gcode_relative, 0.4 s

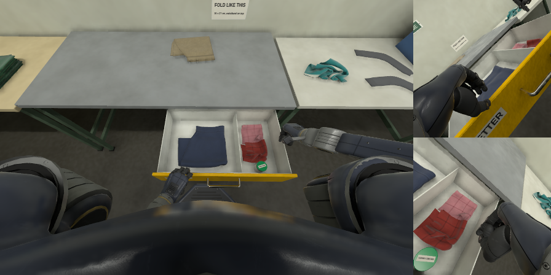R 368 -357 878, -6 0 -100, 100 4 -6, 0, tips 21 44 80, 17 48 125, 6 44 75, -10 40 66, -22 38 60. L 193 82 851, 38 -20 -90, -82 39 -43, 18, tips 15 -31 124, 21 -63 125, 4 -64 126, -13 -63 122, -27 -64 110. Base. Head 0 64. Camera 92 -1 1476, 44 0 -90, 0 -100 0

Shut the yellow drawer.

T1 G91 G1 X2.3 Y-4.9 Z12.1 A0.0 B0.1 C0.9 S0.0
T2 G91 G1 X-25.1 Y-14.3 Z-22.1 A-2.6 B-6.1 C-4.6 S2.5
T2 M100 (thumb) 0.7 -6.6 -1.9
T2 M100 (index) 0.0 4.0 -0.2
T2 M100 (middle) 0.0 5.7 -1.0
T2 M100 (ring) 0.0 4.5 0.0
T2 M100 (little) 0.1 4.3 0.0
